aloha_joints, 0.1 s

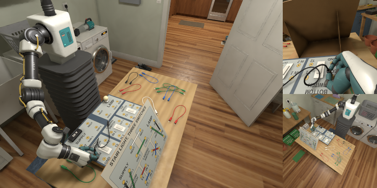R joints 27 41 59 82 -59 -2, 555 -444 62, 17 70 -70, 97 -25 -2, 2, tips 18 34 107, 18 58 108, 7 45 63, -11 43 55, -22 42 50. Torso joints 445. Base. Camera 913 -711 830, -29 68 -67, 91 41 3
[0.472, 0.716, 1.027, 1.436, -1.028, -0.027, 0.02, 0.018, 0.034, 0.107, 0.018, 0.058, 0.108, 0.007, 0.045, 0.063, -0.011, 0.043, 0.055, -0.022, 0.042, 0.050, 0.445, 0.000, 0.000, 0.000]

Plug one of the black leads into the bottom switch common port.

[0.471, 0.715, 1.030, 1.409, -1.027, -0.027, 0.00, 0.020, 0.049, 0.099, 0.021, 0.044, 0.100, 0.007, 0.045, 0.063, -0.011, 0.043, 0.055, -0.021, 0.042, 0.051, 0.445, 0.000, 0.000, 0.000]
